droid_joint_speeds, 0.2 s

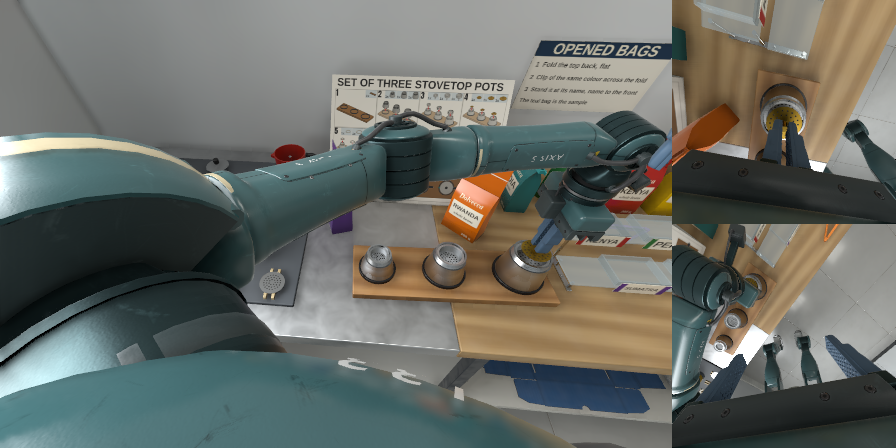R joints 121 17 -99 77 -62 97 -121, 477 -54 376, 0 0 -100, 0 -100 0, 110. L joints 77 3 -74 47 -110 92 -7, 591 35 121, 1 0 -100, -76 -65 -1, 7. Torso joints 390. Base. Head 45 47. Camera 86 56 537, 48 48 -73, 71 -71 0

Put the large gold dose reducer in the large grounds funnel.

[0.00, 0.00, 0.00, 0.00, 0.00, 0.00, 0.00, 0.00, -0.04, 0.01, -0.02, 0.01, -0.01, -0.04, 0.00, 1.00, 0.000, 0.000, 0.000, 0.00, 0.00, 0.00]
